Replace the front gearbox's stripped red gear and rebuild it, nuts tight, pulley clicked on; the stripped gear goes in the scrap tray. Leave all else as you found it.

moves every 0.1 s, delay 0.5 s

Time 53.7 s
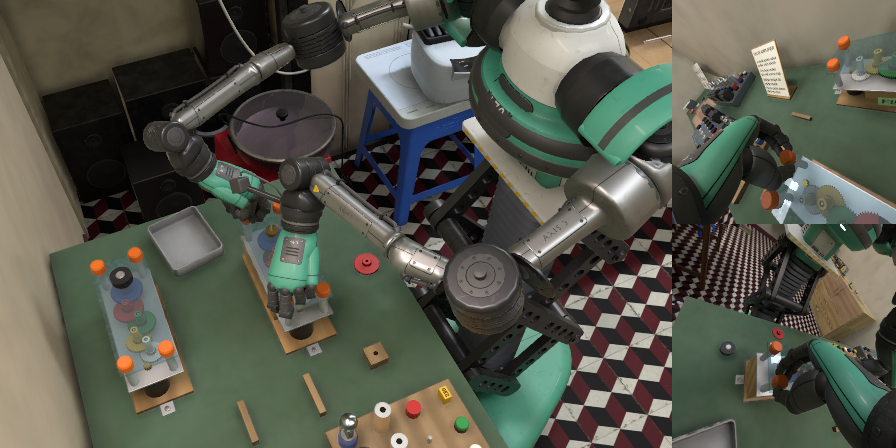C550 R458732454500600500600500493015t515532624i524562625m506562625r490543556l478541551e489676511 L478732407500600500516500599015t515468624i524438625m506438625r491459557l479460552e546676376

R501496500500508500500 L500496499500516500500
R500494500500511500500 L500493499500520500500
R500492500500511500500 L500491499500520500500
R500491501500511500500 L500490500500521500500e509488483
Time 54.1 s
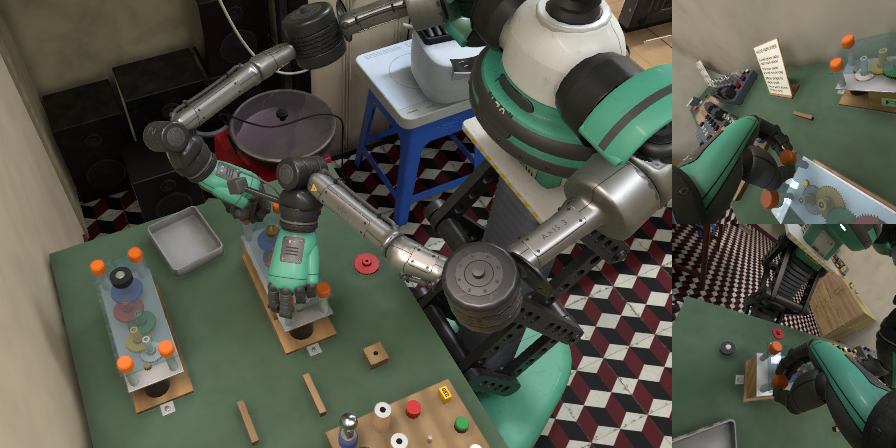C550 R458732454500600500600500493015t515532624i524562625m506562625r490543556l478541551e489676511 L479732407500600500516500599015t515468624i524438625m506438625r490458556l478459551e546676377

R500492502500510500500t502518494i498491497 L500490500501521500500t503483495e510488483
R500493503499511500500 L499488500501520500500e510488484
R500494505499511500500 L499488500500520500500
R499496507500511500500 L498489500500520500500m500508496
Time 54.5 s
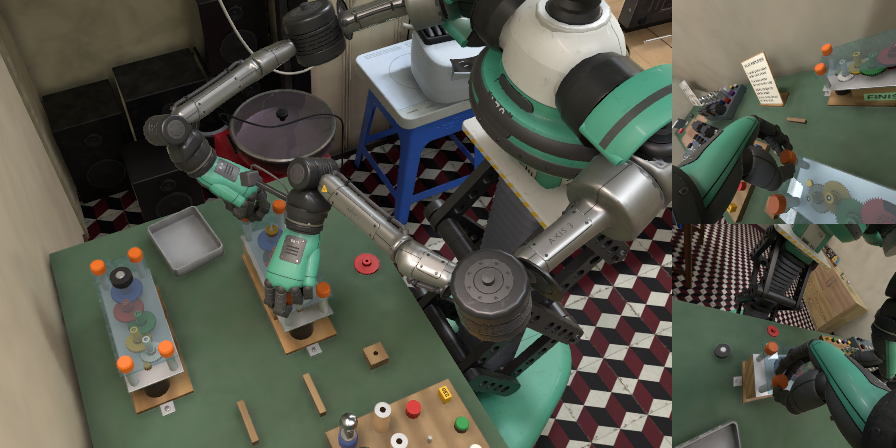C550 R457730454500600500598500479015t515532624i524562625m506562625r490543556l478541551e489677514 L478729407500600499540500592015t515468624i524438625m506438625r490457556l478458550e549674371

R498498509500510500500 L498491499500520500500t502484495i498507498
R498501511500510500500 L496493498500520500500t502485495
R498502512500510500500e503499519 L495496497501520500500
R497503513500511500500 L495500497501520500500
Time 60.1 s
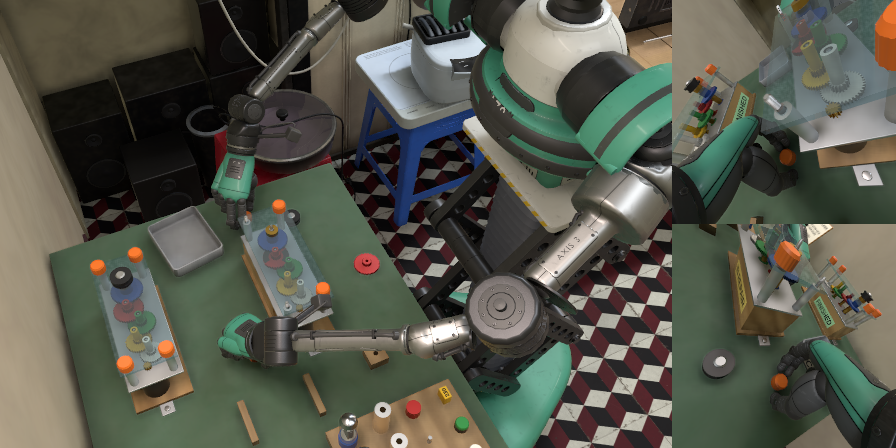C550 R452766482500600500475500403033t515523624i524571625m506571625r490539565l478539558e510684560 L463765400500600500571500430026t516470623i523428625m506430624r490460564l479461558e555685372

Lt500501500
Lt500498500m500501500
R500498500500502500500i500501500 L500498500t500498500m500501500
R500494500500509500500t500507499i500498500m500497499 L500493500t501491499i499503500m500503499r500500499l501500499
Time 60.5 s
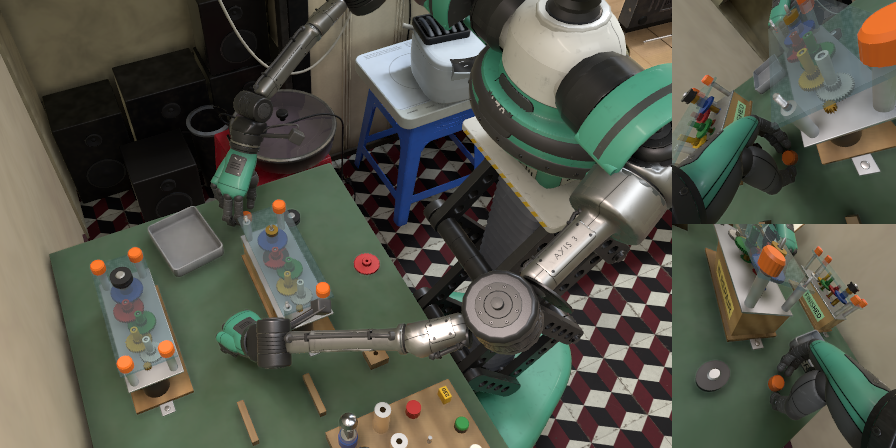C550 R452763482500600500456500410033t515523624i524571625m506571625r490540566l478539559e511681563 L463761399500600500560500420034t515477624i524429625m506429625r490460565l479461559e553684373

R501490500500516499500t500501500m500499500 L500488500t500498500i500502500m500502500r500500501l501500500
R501485500500519499500t501507499i499497500m500497500r500500499 L501485500t500492498i500503499m500504499r500500499l500500499
R502479499500519500500t500498501i500501501m500501501r499500500 L501482500t499503500i501500500m500500501r500499500
R502474498500519500500i500501501r500500501 L502478500t500503501i500499501r500500501l500500501
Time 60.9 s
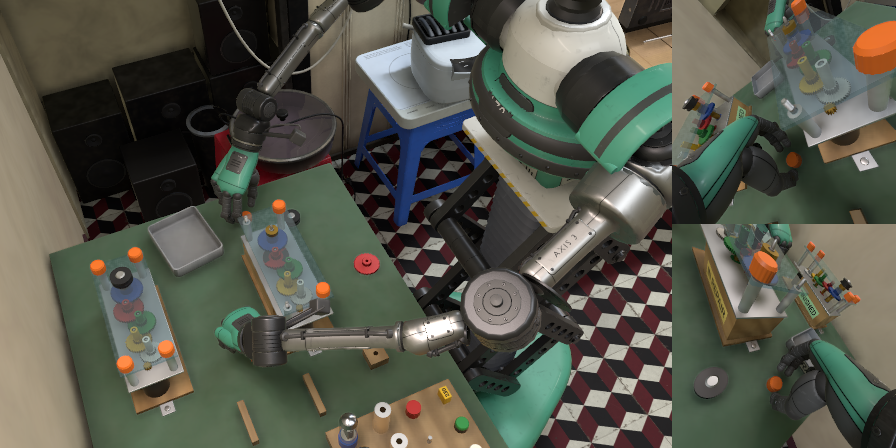C550 R452762482500600500454500411033t515523624i524571625m506571625r490540566l478539559e511680563 L463760400500600500558500419034t515478624i524429625m506429625r490460566l478461560e553684373

R503472497500519500500m500501500r500500501 L503475501t500504501i500499501r500500501
R505471495500519500500 L503473502
R508471493500519500500 L504472502500502500500
R511473490500519500500 L506471502500507500500e502486491
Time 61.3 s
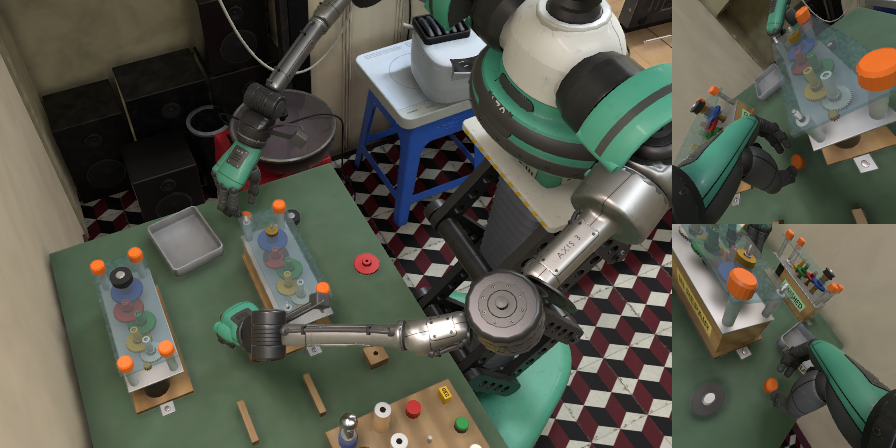C550 R452756482500600500434500425026t515528624i523569625m506569625r490540565l478539559e513678566 L463754400500600500559500419025t515472623i524432624m506432625r490460565l479461559e554681370

R514476487500519500500 L508471503500512500500e499486494
R516478484500519500500 L510473505501517500500
R517479483500519499500 L512475506501519499500
R517481483500519499500 L515477508500520499500
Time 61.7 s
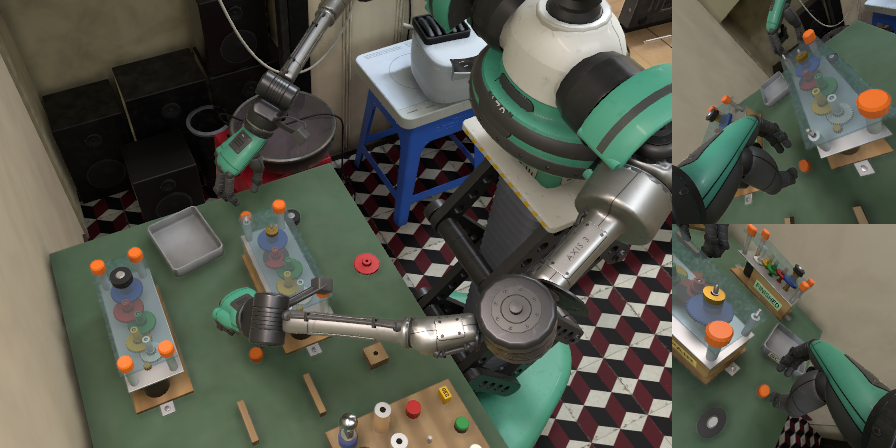C550 R454744480500600500416500446030t515524625i524570626m506570625r490540566l478539559e513677567 L465743400500600500558500418030t515476624i524431626m506431626r490460566l479461560e556677365

R517481484500519500500 L519480509500520500500
R517481484500519500500 L522484510500520500500
R517481484500519500500e488516469 L524488511500520500500
R516484485500519499500e488515467 L525493511500520499500
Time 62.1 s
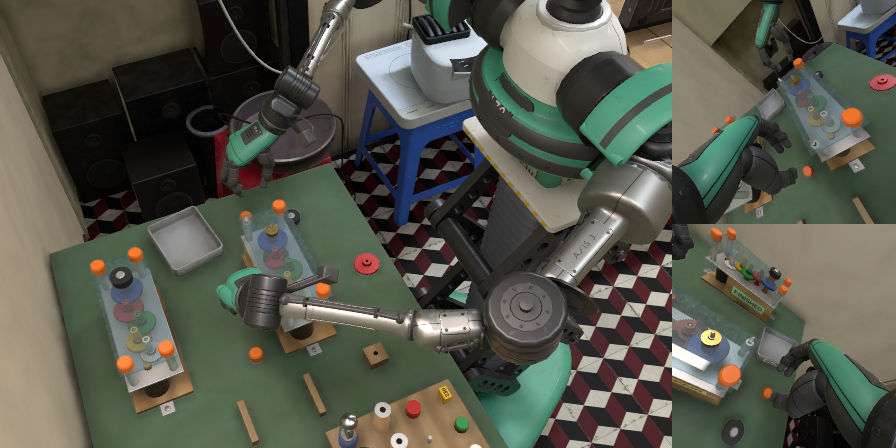C550 R460735474500600500404500471030t515524625i524570626m506570625r490540566l478539559e511681563 L469732402500600500539500408030t515476624i524431626m506431626r490460566l479461560e556672363

R514488486501519499500 L526496511500520499500
R512494489501519499500 L526497512500520499500e501498498
R509500491500518500500 L524498512500520500500e500497499
R506508493500518500500e492501479 L520500510501520500500
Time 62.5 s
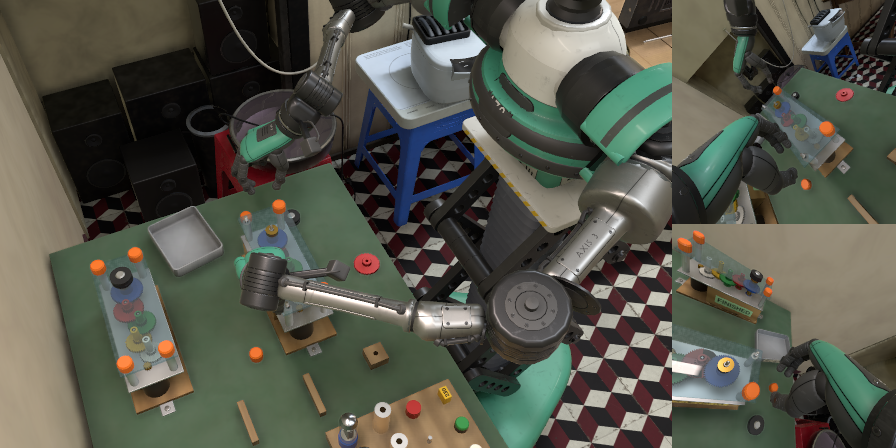C550 R467727467500600499400500498030t515524625i524570626m506570625r490540566l478539559e507689552 L477725406499600500511500401030t515476624i524431626m506431626r490460566l479461560e557670362

R504512496500518499500e478477486 L517502508501520499500
R501512499500519499500e471461489 L511505506500520499500
R499509502500517499500e476464491 L506507503500520499500
R499504502500510500500e487479493 L502507501500520500500
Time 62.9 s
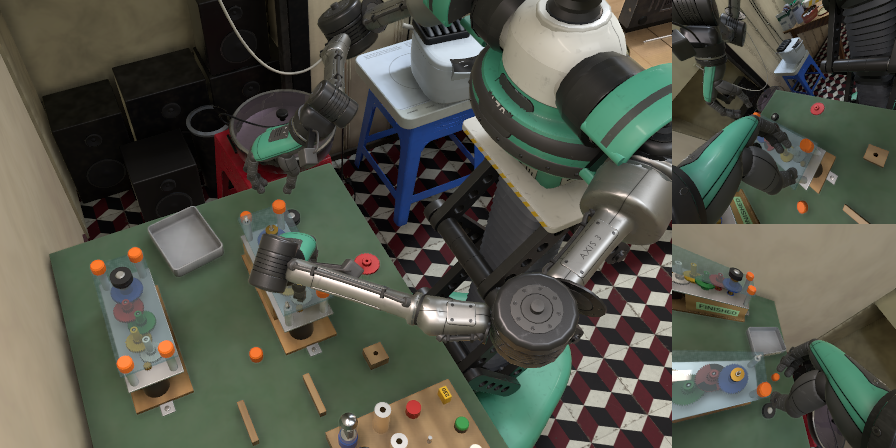C550 R472724462500600500403500525030t515524625i524570626m506570625r490540566l478539559e504695539 L488724411499600500482499402030t515476624i524431626m506431626r490460566l479461560e557670361

R500501501 L501507501500517500500
L500503501500510500500
R500499500500500499500
hold
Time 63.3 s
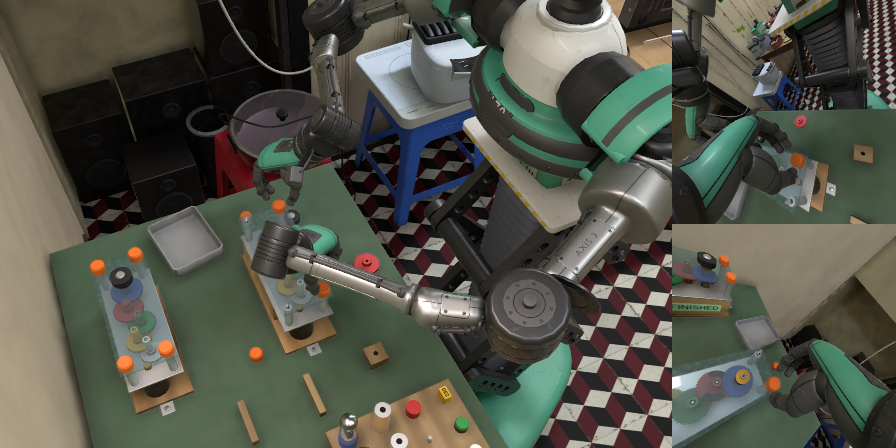C550 R473728461500600500413500549030t515524625i524570626m506570625r490540566l478539559e495683534 L493725413500600500455500411030t515476624i524431626m506431626r490460566l479461560e555670364

hold
R500506500 L500506500
R500512500 L500512500499500500500
R500514500 L500515501
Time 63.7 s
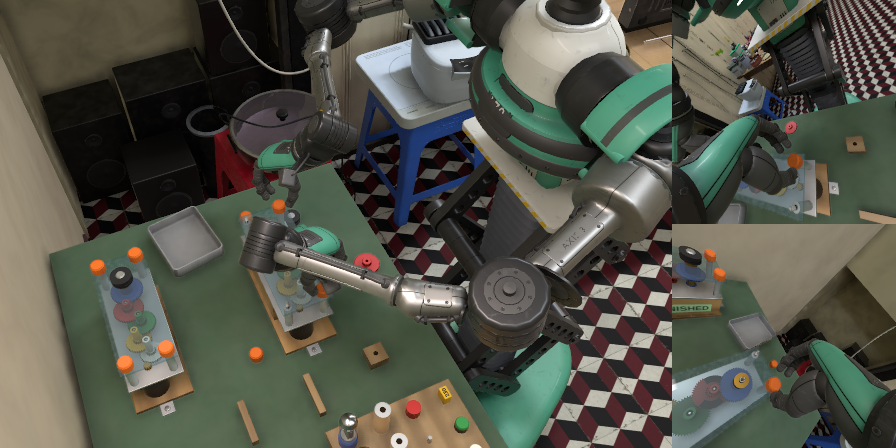C550 R473728461500600500414500552030t515524625i524570626m506570625r490540566l478539559e494682533 L493727414500600500441500419030t515476624i524431626m506431626r490460566l479461560e551671367

R500511499t500504500i500495500m500498501 L500512501t500497500i500503500m500503500
R500507499t500506500i500493500m500496501 L500507500t500495500i500506500m500506500
R500502500500499500500t500506500i500493500m500495500 L500502500500499500500
Rt500505500i500495500m500494500 Lt500496500i500506500m500505500
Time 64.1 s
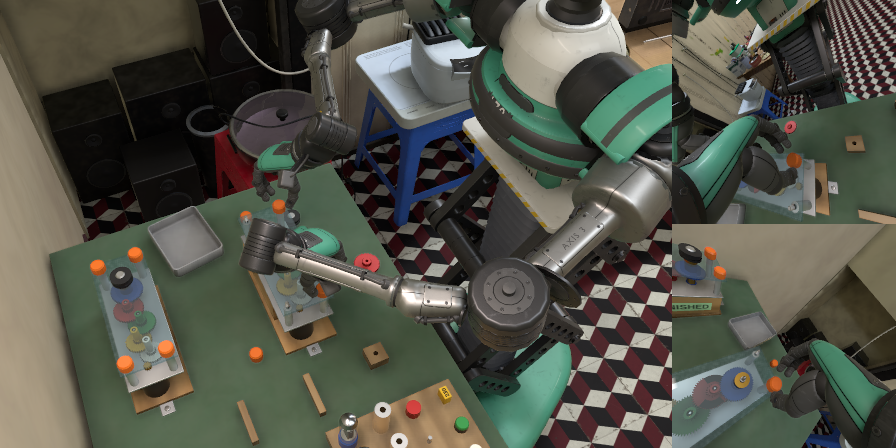C550 R473731461500600500414500552030t515524625i524570626m506570625r490540566l478539559e494682533 L493730414500600500441500419030t515476624i524431626m506431626r490460566l479461560e551672367

Rt500507498i500495498m500496498 Lt500496500
Rt501516495i499491497m500492497r500500497l501500498 Lt500499500i500502500m500501500
Rt502521492i498489496m500491496 Lt501490497i499506498m500505498r500500499l500500499
R500500500500496500500t501513496i499493498m500494498r500500497l501501497 L500501499500496500500t502481493i498511496m500510495r500500497l501500497
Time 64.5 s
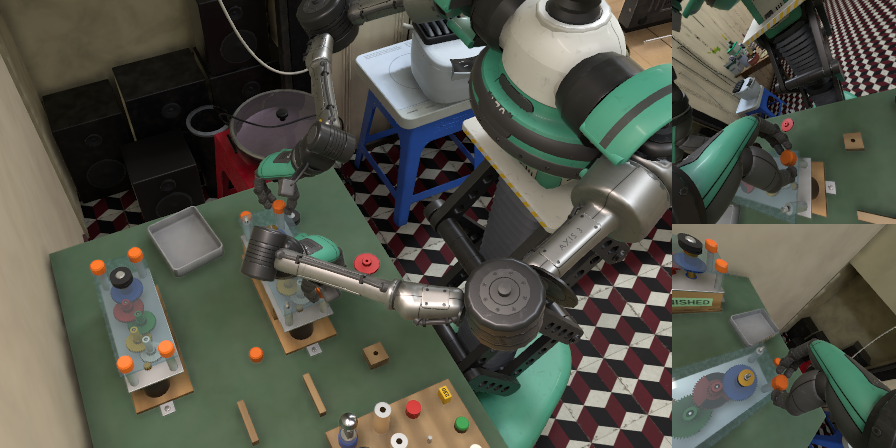C550 R472734461500600500414500551021t515529625i524564626m506566626r490540566l478539559e495684533 L493733414500600500441500419022t515472624i524435626m506436626r490460566l479461560e551673368

R500500500500477501500r500500497 L500501499500477500500t502480493i498512496e517501484
R501500500500457501500i499493498r500500497l501500498 L501500499500457500500i498512496m499510496r500500497l501500497
R501500501500445500500r500500497l500500498 L501500499500445500500r500500497l501500497
R502500501500442500500t501515495m499494497r500500497l500500498e515472550 L501500499500443500500r500500497e544498467
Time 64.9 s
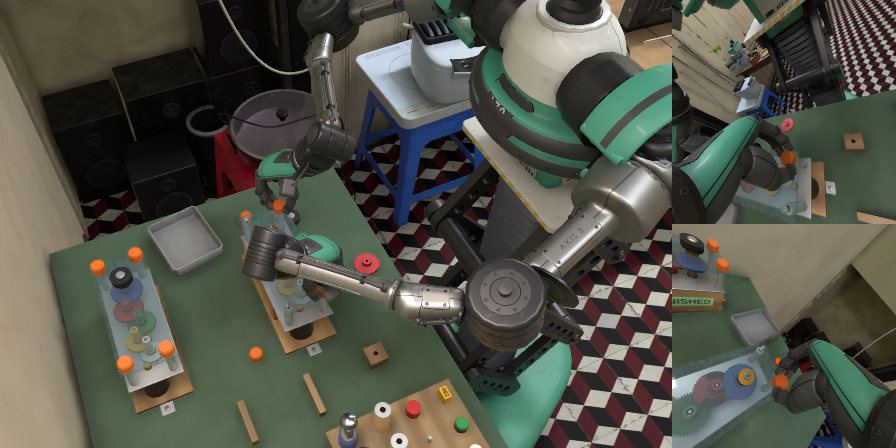C550 R473734461500600500414500551015t516532624i524562625m507563625r490540564l479539558e495684533 L493733414500600500442500419017t515470624i524437626m506438625r490460566l479461560e551673368

R502499501500443500500t501516495i498492497m499493497l500500498 L501500499500445501500t503482494r500500497l500500498
R502500501500445500500i498491497r500501497l500501498 L500500499500448501500t504483495i497510497m500509497r500500497l500500498
R501500500500448500500i498490497m500491497l500501498 L499500499500451501500t507484495i496508497m501509497l500500498
R501500500500452500500t501515495i498489497m500490496 L497500498500455500500t510486496i496506498r499499498l500499498
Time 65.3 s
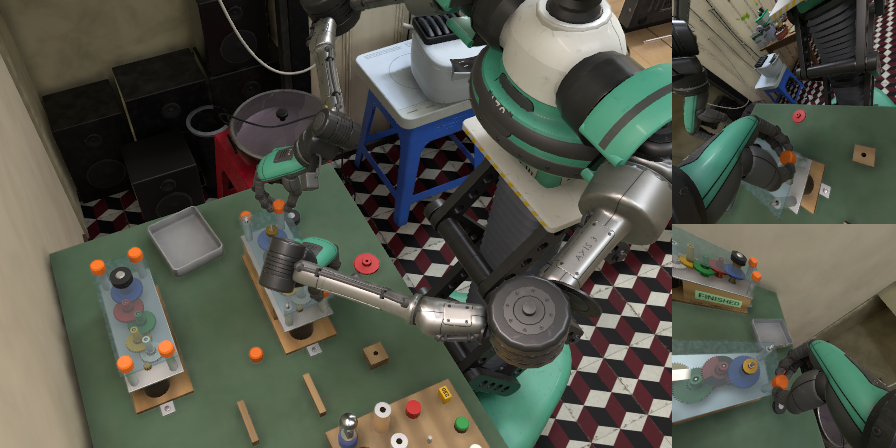C550 R472734461500600500400500503015t516532624i524562625m507563625r490540561l479540555e497677546 L493733414501600499488499401015t515468624i524439625m506439625r490460562l479461556e562674359

R501500500499456499500r499501499l500501499 L496501498500458500500t512488497i496503498m501510497
R501500500499459499500 L499501499500460500500t506490497m500509497r500499498l500499499
R501500500500461500500 L501501499499460500500t502490497i498505498m500507498r500499499l500499499
R500500500500461500500t502514495i499491497m500492497r500502499e491497490 L501501500499458500500t500489497i498507498
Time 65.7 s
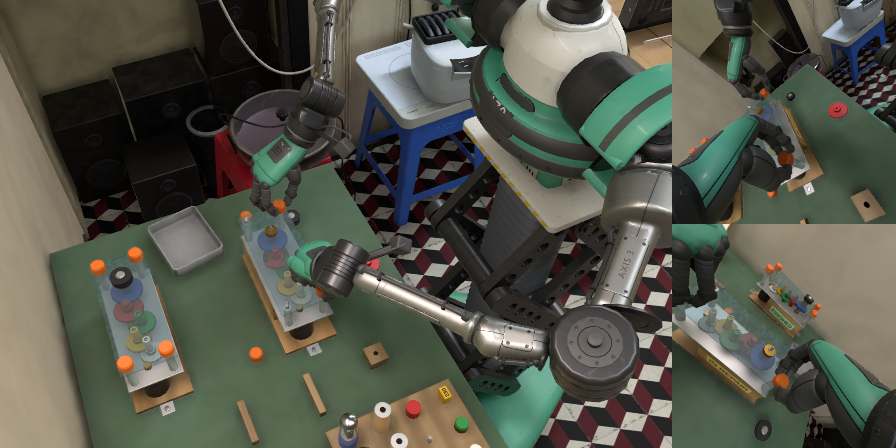C550 R473734462500600501427501432015t515534624i524563625m506564625r490541557l479541552e503668561 L495733414501600500557499418013t508467623i526443625m505435625r491460559l479461553e576672350

R500500500500459500500 L500501500499455500500t499487496i498510497m500508497r500498499l500499499
R500500500500456500500 L500501500499452500500e481518516
R500500500500452500500 L500501500499448500500i498509497
R500500500500449500500 L500501499499445500500t500488496i498507498
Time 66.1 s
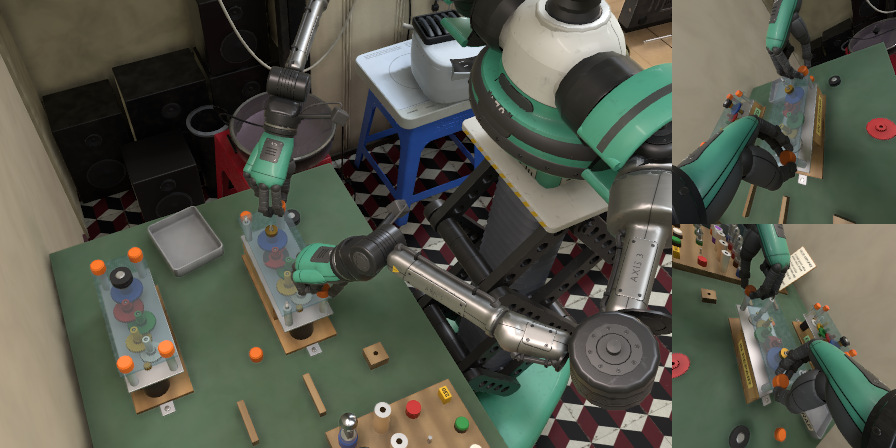C550 R472734462500600501478501403015t514533624i523562625m506564625r490542557l478542551e504664562 L494733414501600500593500462014t518468624i524439625m506438625r490459557l479460552e579673349

R500500499500445500500t503516495m500492497 L499500499500443500500e464523536
R500500499501444500500 L499500499499443499500t500489497m501507498
R500500499501450500500e484502455 L500500500499449499500e469514538
R500500499501456500500 L500501501500456499500i498505498m501506498e465485525
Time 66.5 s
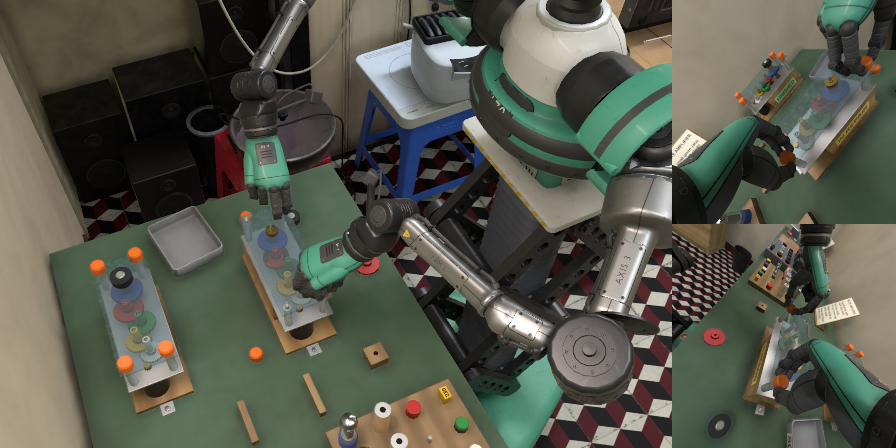C550 R472734462500600500538500408015t514532624i524561625m506564625r490543556l478542551e498666554 L493733414500600500596500528014t516468624i525440625m505438625r490457556l478459551e572680355

R500500499501463501500t501512496i499494498m500495498 L500501500500464499500t501492498i499503499m500504498e463461513
R501500499500478501500t500504499i500498499m500499499 L500500499499478499500t501498500i500501500m500502500e474465506
Rt499500500i500501500m500501500 Lt501501500i500499500m499500500
R500500500t499499500i500502500m500502500 L501500500500500500500t501501500i500498500m500499500
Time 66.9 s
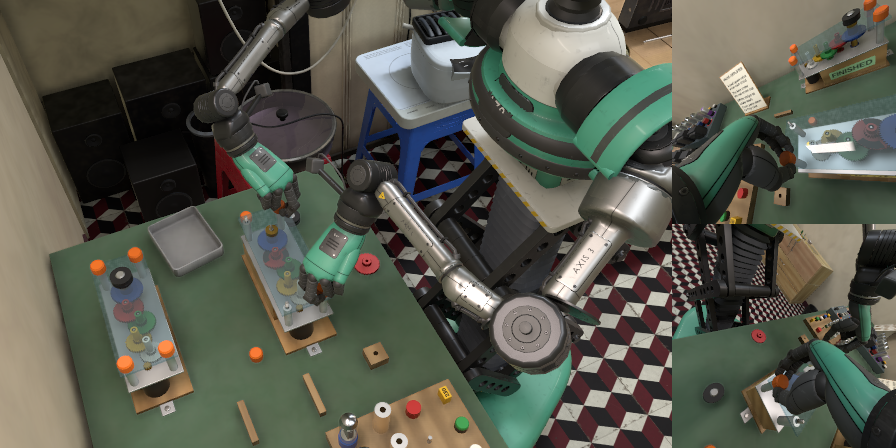C550 R472734461501600500591499459015t515532624i524561625m506563625r490543556l478542551e491669537 L493733414500600500549500587014t515469624i525441625m506439625r490457556l478459551e559689370

R500500500501506501500t499499500i500502500m500502500 L501501500501506500500t501502500i500498500m500498500e501494495
R500500500501522500500t499498500i500502500m500503500 L501501499500522500500t501503500i500497500m500498500
R500500501500539500500t499497500i500503500m500503500 L501500499500539499500t500505500i500493500m500494500r500501502l500501501
R501500501499551500500e514498545 L501500500500551499500t499505500i499494500m501493500r500501504l500501503e524480466
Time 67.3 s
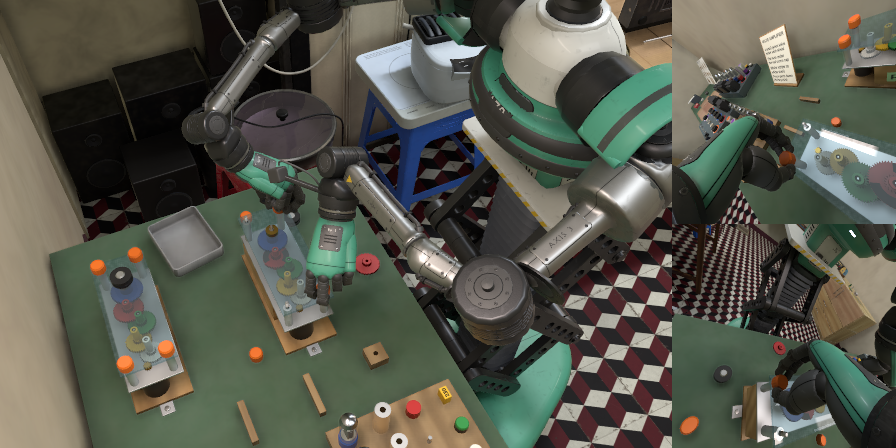C550 R472734461501600499600499492017t516530624i524562625m506563625r490543556l478542551e488669528 L493733414500600499516501599016t514470624i525441625m505438626r490457556l478459551e549678373

R501499502499557500500 L502500500500556500500t498505500l501502507
R501499501500559500500i500502500r500499502l500499501 L502500500501559500500t499501500i499497501m501499500r500501506e536478464
R501499501499557500500r500498503l501498503 L502500501501558500500t500498500m501501500l500500503
R501500501499552500500r500499503l501497503 L500501502501553500500m501501500r500501505l500500502e532482476
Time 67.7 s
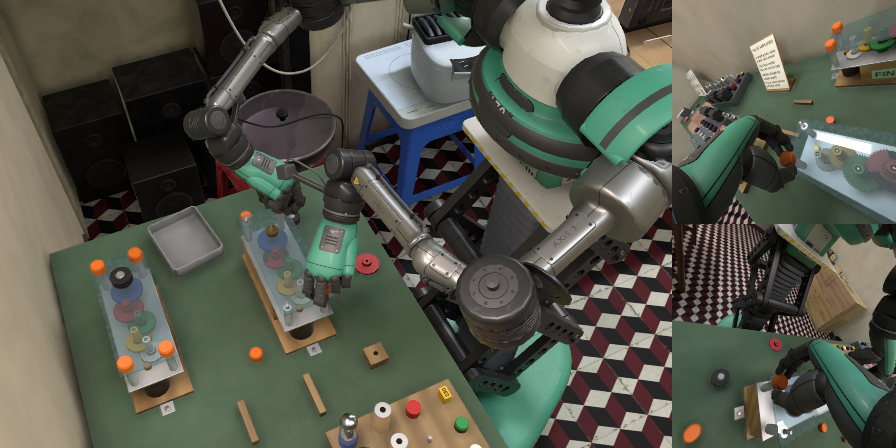C550 R472734461500600501594500465023t515528624i524564625m506566625r490543556l478542551e490669535 L493733414500600500543500590022t516473624i525437625m505435625r490458556l478459551e552674368

R500500501499547500500m500501501r500499506l501499505 L500501501501547500500r499500502l500500502
R500500500499543500500r500499505 L500501500501543499500r500500502
R501500499499540500500r500499505 L501502499501540499500r500500501e510483493
R502500499499538500500r500500502l500500502 L501502499501538500500
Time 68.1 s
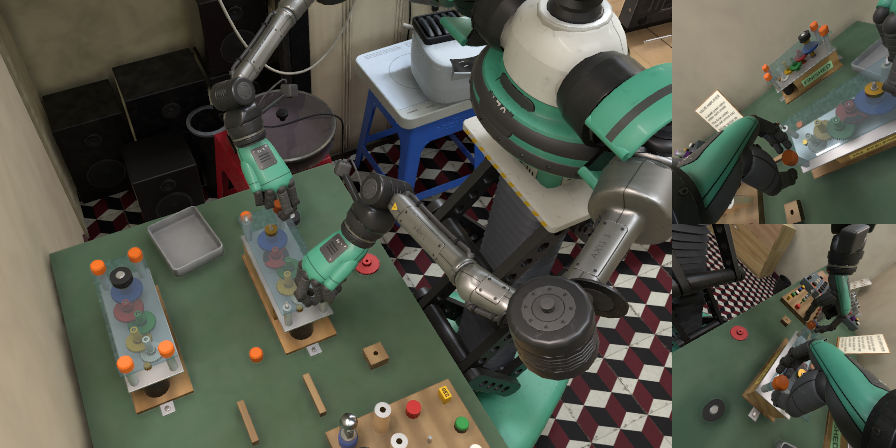C550 R472734461500600501539501408026t514526624i524567625m506567625r490542558l478541552e498667554 L494733413500600499595500531030t515476624i524432625m506431625r491459563l479461557e565665353

R501500500500537500500r500500501 L500502499501537500500
R499500500500536500500 L500502499500535499500
R499500500500535500500 L499501500500534499500
R499500500499534500500 L499501501500534499500i500501500e494518504
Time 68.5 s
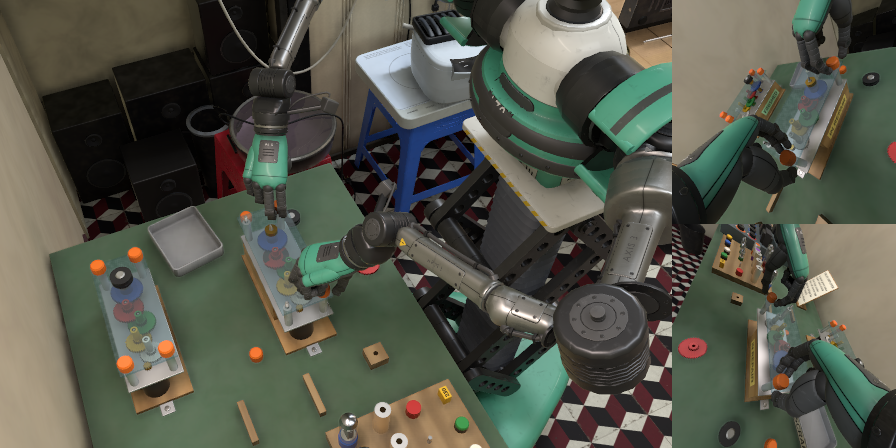C550 R472734462500600501477501403027t514526624i524567625m506568625r490540564l479539557e503664562 L494733414501600499595499469028t515474624i524432626m506432625r490459566l478461559e573658348

R499500499500540500500 L499501501501540499500e492535508
R499500499500547500500 L500501500501548499500
R499500498500553500500 L501501500501554499500
R499500499500556500500r500500501l500500501e482525453 L500501501501557500500
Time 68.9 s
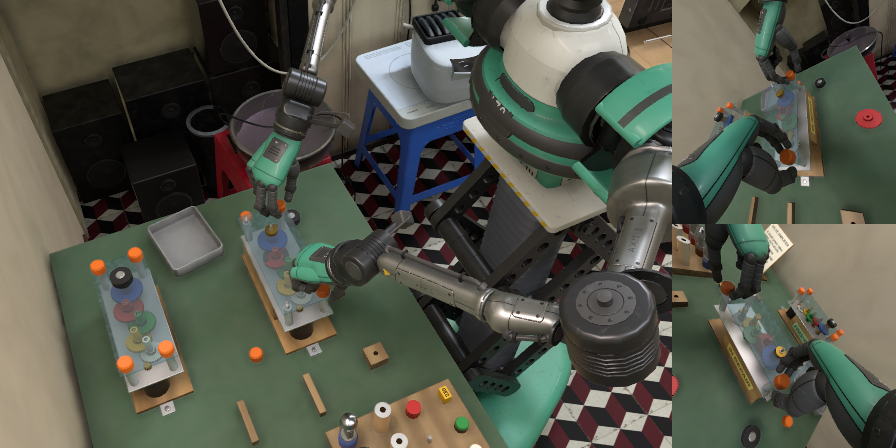C550 R473734462501600501433501426027t514526624i524567625m506568625r490540565l479539559e504666562 L493733413500600499568499427028t515474624i524432626m506432625r490459566l478461559e571654349

R499500499500556500500 L500500502501556499500
R499500499501552500500t501501500m500499500 L499500502500552499500t500501500i500501500
R500500499501537499500t501505500i500496500m500494500e494515465 L500500501500537499500t500496500i500505500m500504500
hold
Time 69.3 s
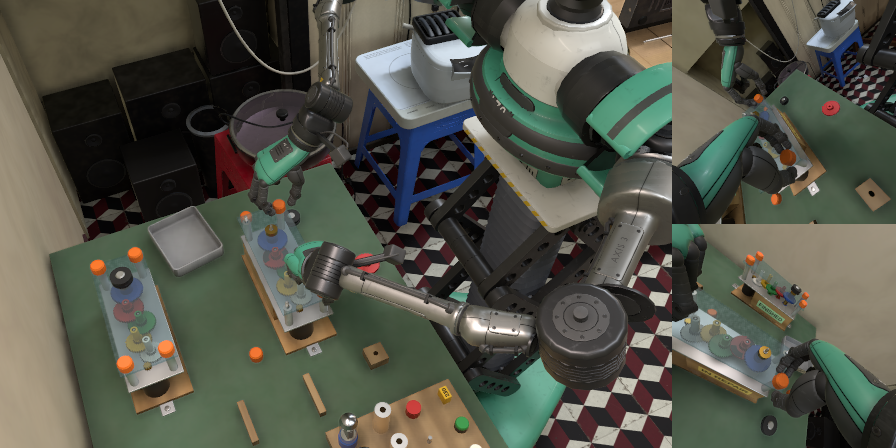C550 R473734461500600500402500481027t514526624i524567625m506568626r490540565l479539559e499674552 L493733413500600499511499401027t515474624i524432625m506432625r490459566l478461559e565665354

Rt500505500i500496500m500495500 L501500500i500505500m500505500
R501500500501499500500t500501499i499500500m500499499 Lt500496500i500501500m500504500
R501500500501485500500t501513496i499495499m500494497r500500498l501500499 L501500500499485500500t500496500
R501500500500463500500t502522492i498490497m499489495r500500497l501500497 L501500499499464500500t500493498i499505498m500503498e525498475
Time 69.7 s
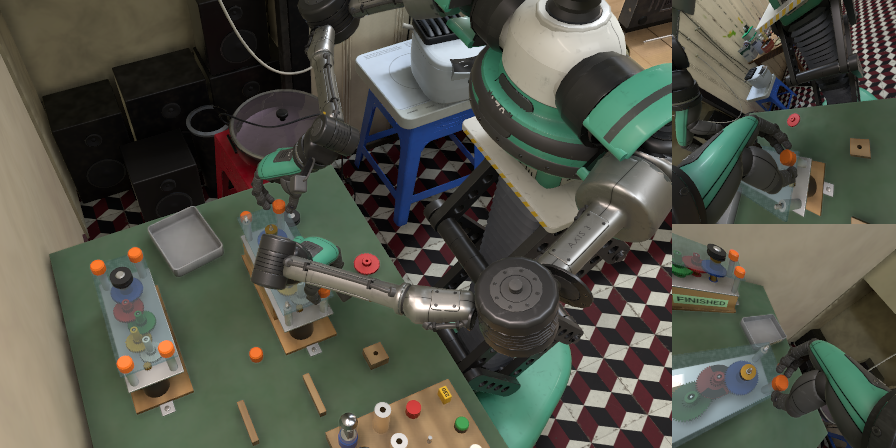C550 R472734461500600499412500548024t515527624i524566625m506566626r490540566l478539559e495683534 L493733414500600501445501417025t516474624i524434626m506433625r490459566l478461559e551668366

R501499501500448500500t502526490i498487495m499487494 L501500499499449500500t502481494i498512496m499508496r500500497l500500498
R501499501500443500500t503528488i498487495m499486494r500500497l501500497 L502500499500443500500t503473489i498516494m499513494l501500497
R501499501500443500500t502527489m500487494r500500497 L501500500500444500500t503476491i498514495r500500497e539491471
R501499501500444500500i498486495m500486494l500500498 L500500499500447501500t505476491i497514496r500500497l501499497
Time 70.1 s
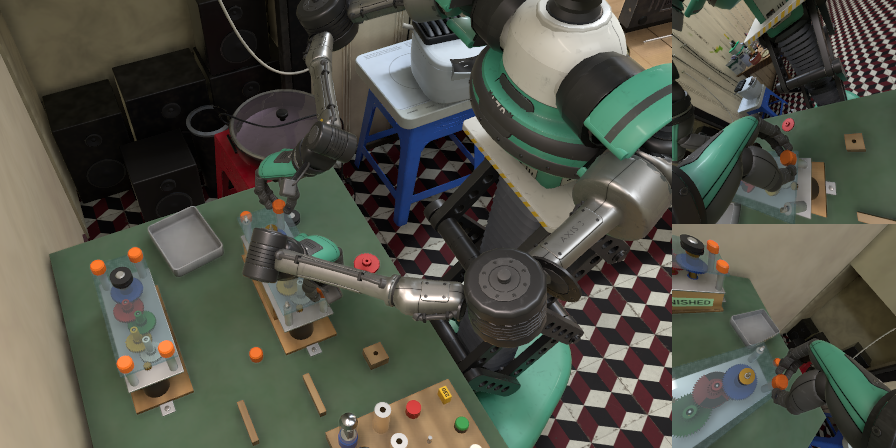C550 R473734461500600500411500545017t516531624i524564625m506563625r490541565l479539559e495682535 L493733414500600500448500415019t515471625i524437626m506438626r490459566l478461559e552668366

R501499501499448500500t501525490r500500497l500500498 L500500499500452501500t505477491i497512496
R502499500499453500500t500523491i498487496m500487494l500500498 L501500499500457501500t504478492i498512496r500500497l500500498
R501499500500458500500t499519493i498488496m501488495r500501497l500501498 L501501499500461500500t503482494i498510497m500510496r500500497l500500498e512496494
R501499500500460499500t499517493i498489496m501489495l500501498 L501501499500462500500t503484495i498509497m500509497l500500498
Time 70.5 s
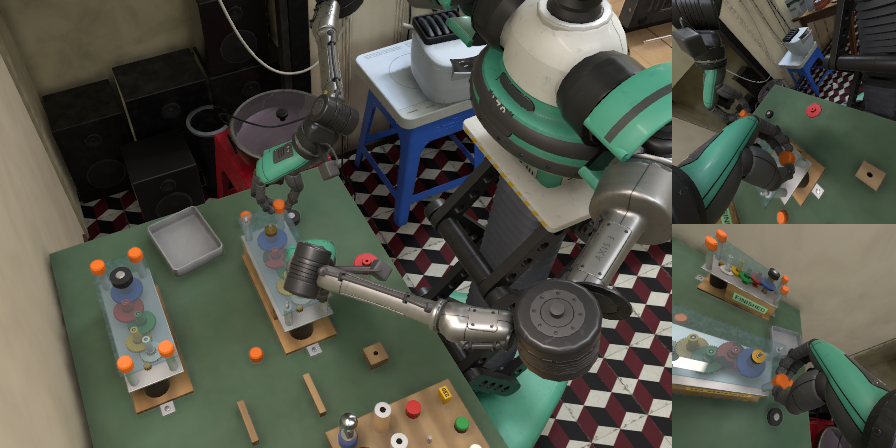C550 R473734461500600501405501470014t517533623i524563625m505562625r490540561l479539556e500672554 L493733414501600499520499402015t514468624i524440625m506438625r490460563l479461557e567666353

R501499500500461499500t500516495i498490497m501489496 L501501499500461500500t503486495i498508497m500508497r500499497l500499498
R501500500499461499500t500515495m500490496r499501499l500501499 L501501499499460500500t503487496m500507497l500499498
R500499500499460500500e491499490 L500501499499457500500t502488497i499507498m500508497
R500499500500458500500i499491498r500501499l500501499 L500500500499454500500t502486496i498509498m499509497r499499499l500499499
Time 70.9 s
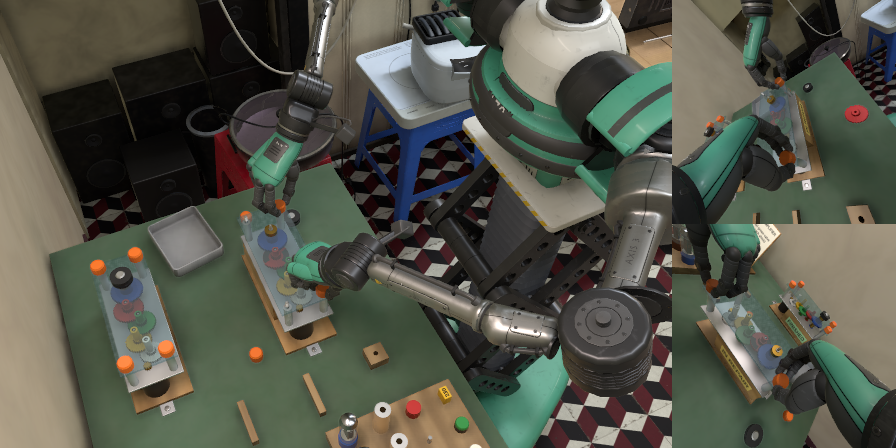C550 R472734462500600501445501417014t516534623i524563625m505562625r490540558l479540553e504666563 L493733414500600500574500433015t515468624i524440625m506438625r490460560l479460554e575661348

R500499500500455500500r500501499 L500500500499450500500t502484495i498510497m499509496
R500500499500451499500 L500500500499446499500r499499499e468520524
R500500499500447500500t501515495i498493497m500491496 L500501500499444499500t502486496i498509497m500508497r500499499e462517531
R500499499500444500500t501514496m500492497 L500500500499442499500e460515536
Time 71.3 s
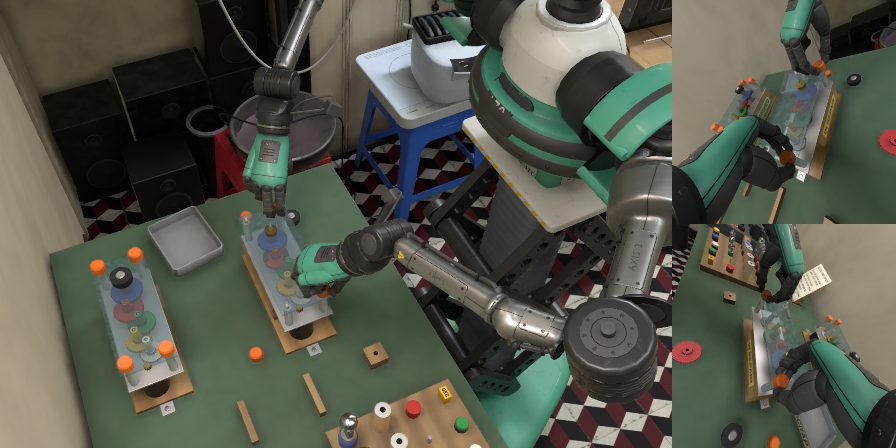C550 R472734462500600501498500400015t515533624i524563625m506562625r490542557l478541551e502664560 L493733414500600500598500483016t515469624i524439625m507437625r491459557l478459551e575666349

R500500499500443500500t501514496i499494498r500501500 L500500499499442499500t502487496i499507498m500507498
R500500499501443501500t501516495i499493498 L500500500499442499500m500506498e465508539
R500499499501454501500t500509497i499496499m500496498 L500500500499453499500t501492498i499503499m500503499e470494530
R500499499501475500500t500501500i499500500m500500499r500499500 L500500500498475499500t500499500i499500500m500500499e481488516
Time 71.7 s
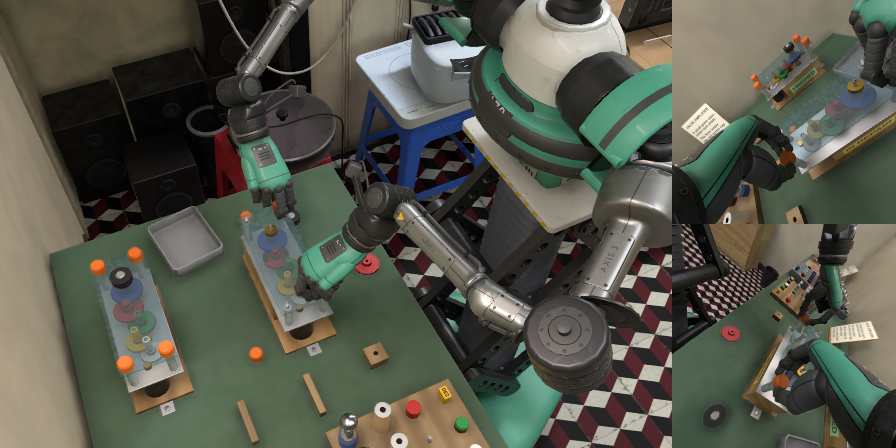C550 R472734461500600500562500421015t514532624i524562625m506562625r490542556l478542551e495668548 L493733414500600501584499554015t515469624i524440625m506438625r490458556l478458551e564674357

Rt499499500i500501500m500501500 L501500500499493499500t501500500i500499500m500499500
Rt499499500i500502500m500502500 Lt501501500i500498500m500498500
Rt499499499i500502499m500503500 Lt501502500i500497500m500498500
Rt499498500i500503500m500503500 L500500500t501502500i500497500m500497500
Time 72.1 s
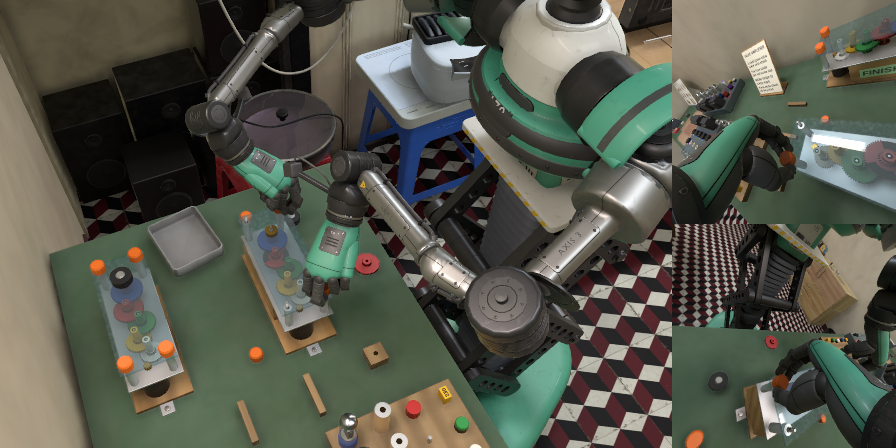C550 R472733461500600500599500485015t515531624i524562625m506561625r490543556l478542551e489669530 L493733414499600501523500597016t514470624i524440625m506438625r490457556l478458551e550677372

Rt500497500m500503500 Lt500504500i500496500m500497500
Ri500501500m500502500
R500500500i500501500m500502500r500499502l500499501 Lt500504500
R500500500500511501500r500498506l501498505 L500500500500510500500e500486493
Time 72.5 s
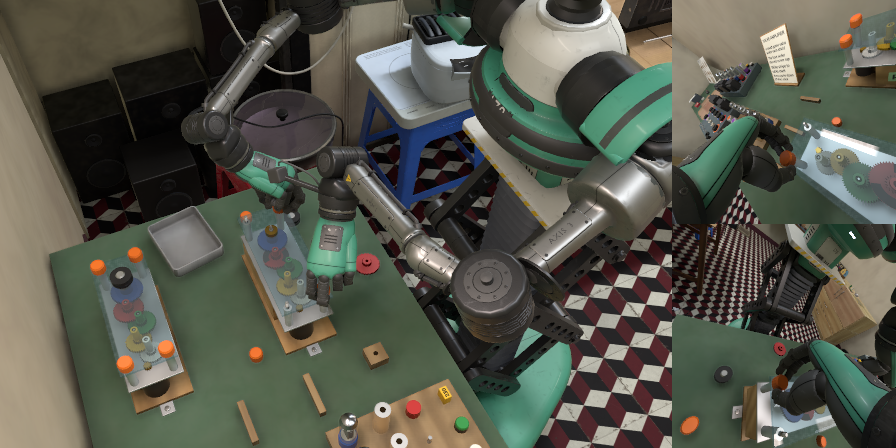C550 R472733461501600500600499492020t515529624i523564625m506564625r490542556l478542551e488669528 L493733414500600500517500599020t515472624i524437625m506436625r490457556l478458551e549676373

R501500500500529501500m501501500r500499505l500499504 L501500500500529500500t501500500e506474480
R501500502500545500500l501499506e510498540 L502500500500545500500t500499500
R501500502499553499500i500501500r500500502 L502500500501553500500t500498500
R501500501499557500500r500500502l501499504 L502500500501557500500
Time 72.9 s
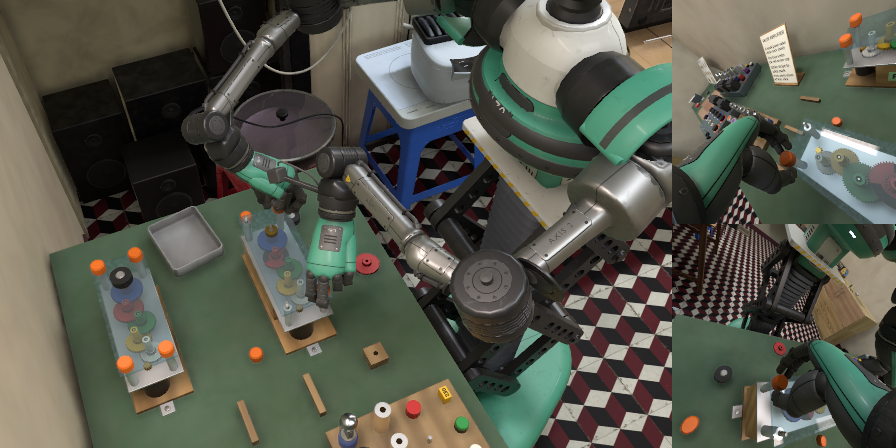C550 R472733461501600500600499492026t515526624i523566625m506567625r490542557l478541551e488669528 L493733414500600500517500599027t515476624i524434625m506433625r490457556l478458551e549676373

R501499500499559500500r500500502l500500502e521490546 L502500500501558500500
R501499500499556500500r500500502 L501500499500555500500
R501499501499550500500r500500502 L500500499500549500500i500501500
R502500501499545500500r500500502 L500501499501545500500e523484485
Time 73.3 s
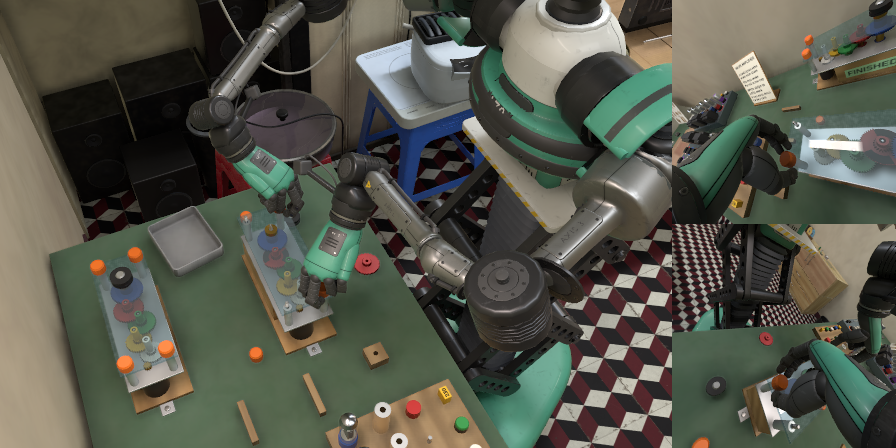C550 R472734461500600501581501441027t515526624i523567625m506568625r490541562l479539558e492669542 L493733414500600500566500575027t515475624i524433625m506433625r490457556l478458551e554666362

R501500500499541500500 L500501499501541500500
R501499499499538500500 L500501499501538499500
R501499499499537499500 L500501499501537499500
R500499500499536500500 L500501499501535499500
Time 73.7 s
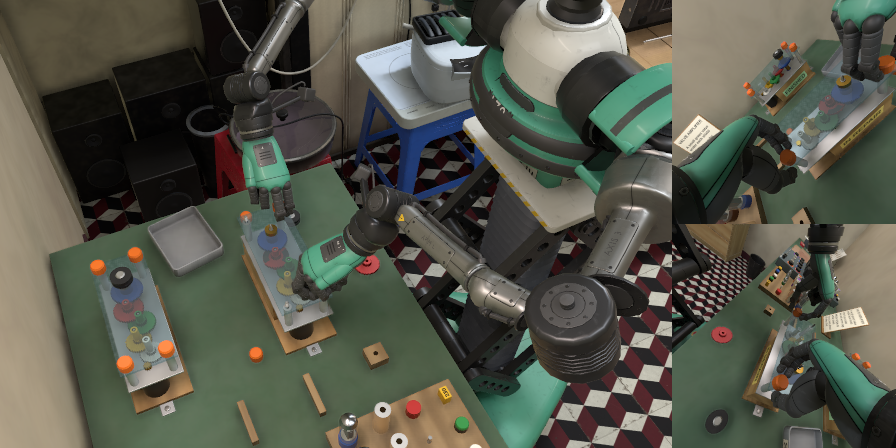C550 R472734461500600501516501401027t515526624i523568625m507568625r490540565l479539560e500665558 L494733414500600499600500507026t515475624i524433625m506433625r490457556l478458551e568660351

R499500500500534500500 L500501499501533500500
R500500499500532500500 L499501500500532500500
R500499499500533500500 L499501500500533500500e498527502
R500500499500539500500 L500500501500539500500e496539505
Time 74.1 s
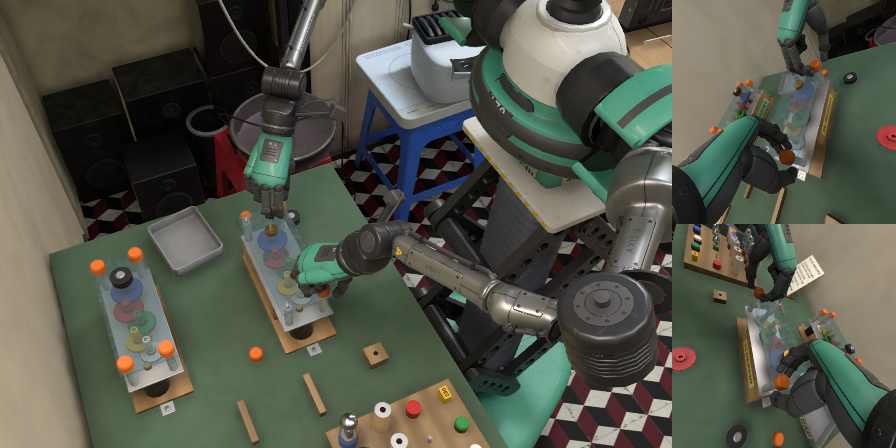C550 R473734462501600501461501408027t515526624i523568625m507568625r490540566l479539560e504663563 L494733414501600499588499452026t515475624i523434625m506433625r490457556l478458551e572652348

R499500499500546500500 L501500500501546500500i500499500
R499500499500551500500 L500500500501552499500r500500501
R498500500500555500500 L499500500501556500500i500497500m500499500r500501502l500501501
R499501500501555500500 L498500501500556500500e459506533
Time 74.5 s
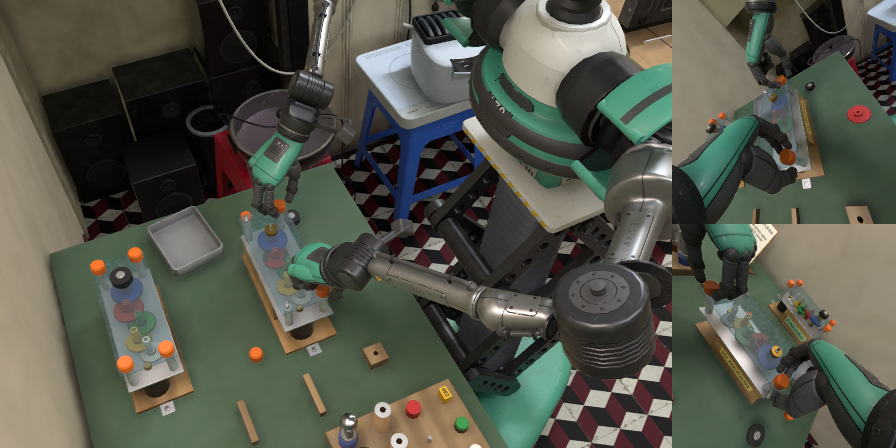C550 R473734461501600500423501436027t515526624i523568625m507568625r490540566l479539560e503667561 L493733413500600499558499418026t515475624i523435625m506433625r490457556l478458551e570654349

R500501500501552500500i500502500e489522451 L499500501500552500500i501500500m501500500r500501504l501502506
R501500499501538500500t500505500i500497500m500496500 L499499501500537500500t500495500i500505500m500504500r500502509l501502508
L500499501499518500500t499500500r500501508
R501500500m500496500 L501500500499504500500t500501500i500505500m500505500
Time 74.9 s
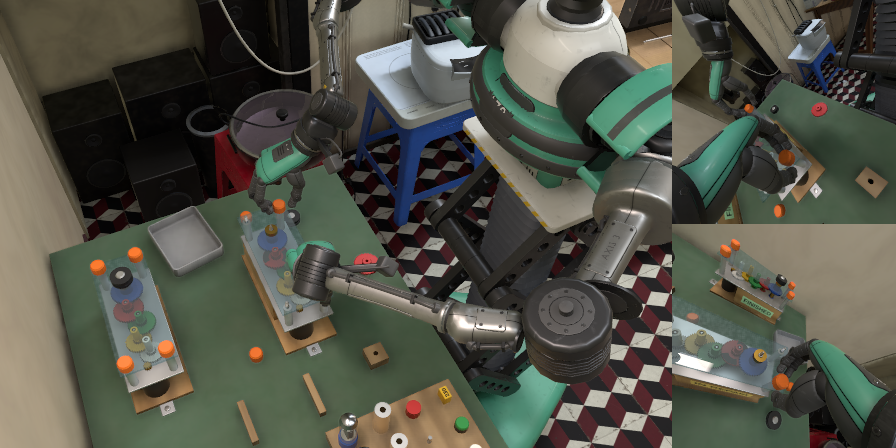C550 R472733461500600499400500501027t515526624i523568625m507568625r490540566l479539560e497676547 L493733413500600500491500400027t515475624i523433625m506433625r490458557l478458551e561665357

R500500501500499499500t500503500i500497500m500496500 L501500499499499500500t500495499i500502499m500501499r500500501
R500500500500485499500t500499500i500497501m499500500 L500500499499485500500t501483496i499506498m500505498r500500498l500499498
R501500500501463500500i500497501m500501500 L500500499499464500500t503472490i498512496m499510495r500500497l501500497e524498475
R502499501501448500500t500507498i500499499m500496499 L501500499500448500500t504469486i497516494m499514493r500500497l501500497
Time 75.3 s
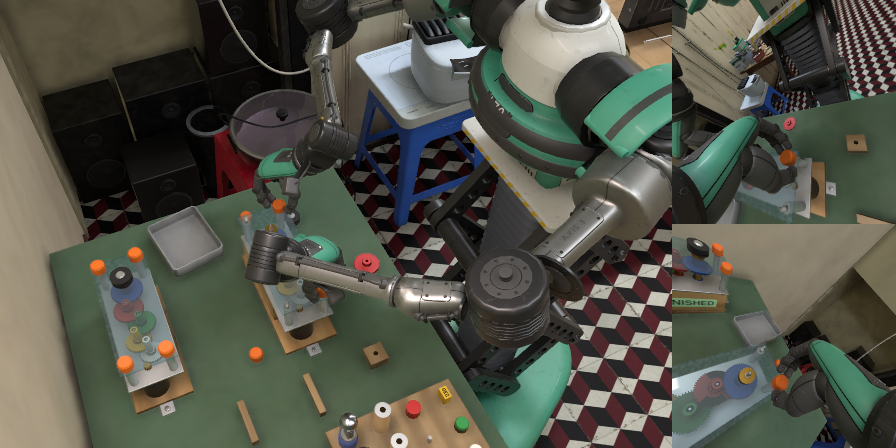C550 R472734461499600500414500551021t515529624i523566625m507565625r490540566l479539560e494683533 L493733414500600501442501419022t515472624i524436625m506436625r490460565l479461559e550666367

R502499501500443500500t502520494i499493497m500490496r500500497l500500498 L502499500500444500500t504471487r500500497l501500497
R502499501499443500500t503530488i498487495m499485494l501500497e517472547 L502499500500445500500t504471488i497518494m500515494r500500497e537489473
R501499501499445500500m499485493r500500497 L501499500500449500500t504472488i497517494r500500497l500500498
R501499501499450500500t502526489i498487495r500500497l501501497 L501499500500454500500t504474489i498515494m500513494r500500497l500500498
